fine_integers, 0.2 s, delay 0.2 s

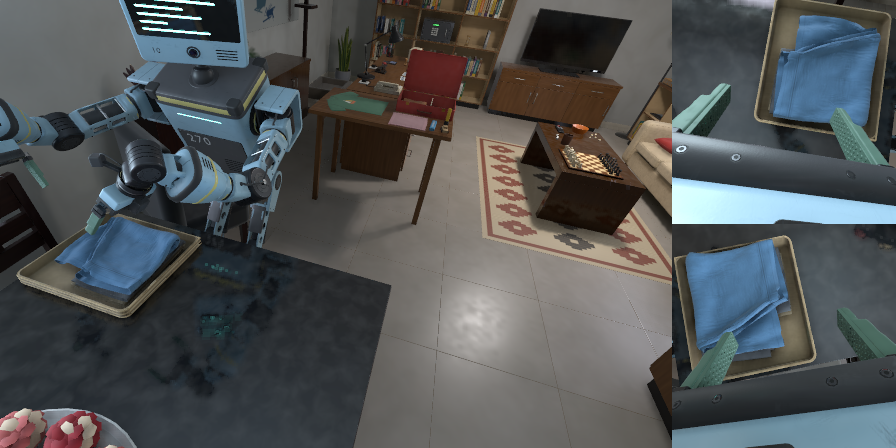R 650 -198 1068, 11 58 -81, 99 -1 13, 110. L 644 84 1067, 10 -58 -81, -99 2 -13, 110. Base. Camera 1147 748 1610, -78 -18 -60, -29 95 10
65021,-19760,106827,-18866,-19393,-7350,10976,64416,8375,106706,18545,-19662,7318,11000,0,0,0

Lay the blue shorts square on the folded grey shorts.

done
